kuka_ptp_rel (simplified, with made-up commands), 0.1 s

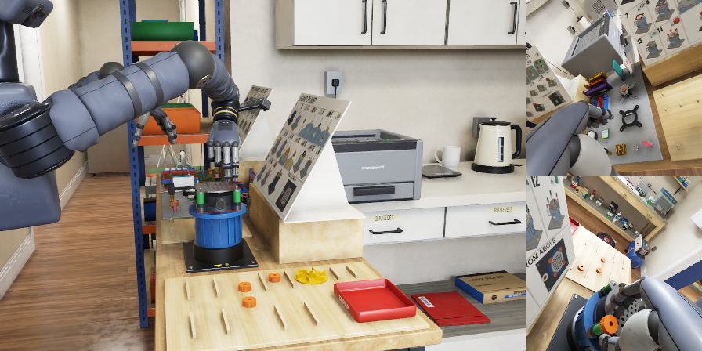R joints 113 -5 -124 60 124 -114 172, 527 -58 193, -3 -4 -100, -50 -86 5, 31, tips 15 23 125, 24 70 126, 7 69 125, -10 40 66, -21 39 60. L joints 65 71 -41 126 70 -91 47, 471 305 240, 0 0 -100, -100 0 0, 96, tips 15 12 123, 21 -106 124, 4 -106 125, -13 -107 122, -28 -104 102. Torso joints 635. Base. Camera -62 -1149 446, 52 83 -20, 85 -53 -1

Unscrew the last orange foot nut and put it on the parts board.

R: PTP_REL {A1 0.04, A2 0.00, A3 -0.19, A4 -0.16, A5 0.20, A6 -0.05, A7 -0.12}
R: GRIP(31.0)
L: PTP_REL {A1 0.11, A2 -0.18, A3 -0.05, A4 -0.02, A5 -0.07, A6 -0.17, A7 0.06}
